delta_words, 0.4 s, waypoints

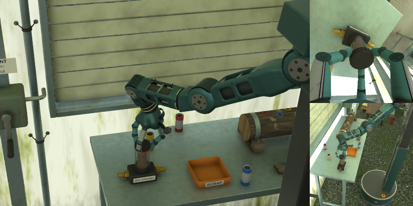R -16 1104 1474, -20 98 -5, -96 -21 -18, 48, tips 0 -33 151, 28 16 152, -27 16 151. Base. Camera 1254, 1 53 85, 100 -2 0

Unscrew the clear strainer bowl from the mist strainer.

R left 1 up 2 near 1 ccw 55 close 15t500541476i453472460m546473463 B500500500
